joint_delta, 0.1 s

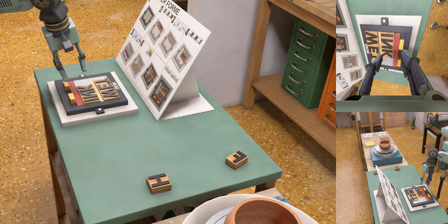R joints -99 107 56 130 67 96 54, 540 158 133, 23 11 -97, -97 6 -22, 48. Torso joints 569. Base. Camera 253 -916 713, 41 73 -55, 88 -47 4

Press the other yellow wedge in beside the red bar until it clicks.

R476499466534561471480536 B500500500
